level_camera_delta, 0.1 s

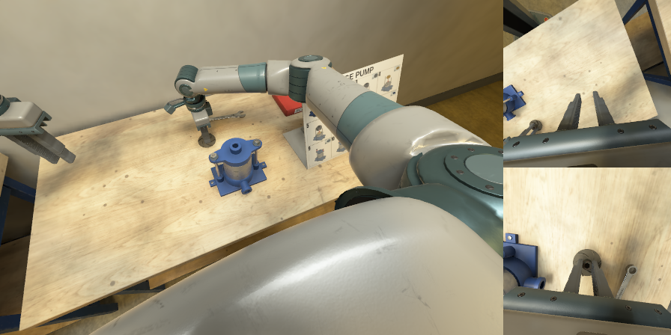R -181 656 520, 0 100 0, -38 0 93, 22. L -492 451 291, 0 100 0, -100 0 -5, 30. Base. Head -28 60. Camera 688, 0 86 50, 100 0 0

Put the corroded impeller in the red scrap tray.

R500498501500500500479 E500500
